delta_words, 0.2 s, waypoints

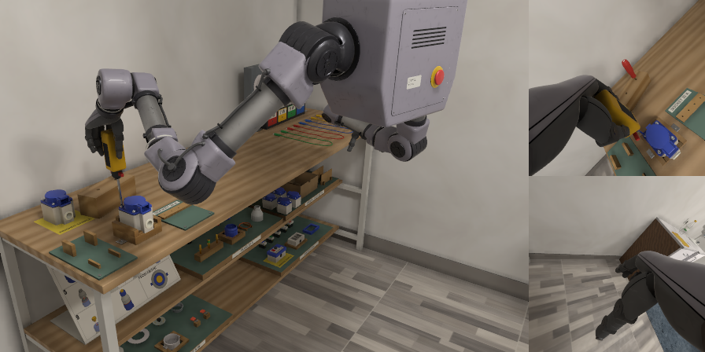R 381 583 1664, -1 100 5, 98 0 19, 96, tips 15 -12 123, 26 105 124, 5 106 125, -16 106 122, -40 102 103. L -397 424 1171, 4 100 1, 65 -2 -76, 35, tips 17 -23 124, 23 -73 125, 5 -72 125, -12 -65 121, -32 -66 109. Base. Camera 1455, 0 39 92, 100 -1 0

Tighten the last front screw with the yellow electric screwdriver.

R right 1 L right 2 down 6 near 1 tipaway 0 close 16t505448473i498531488m500517494r499504498l500500500 B500501500
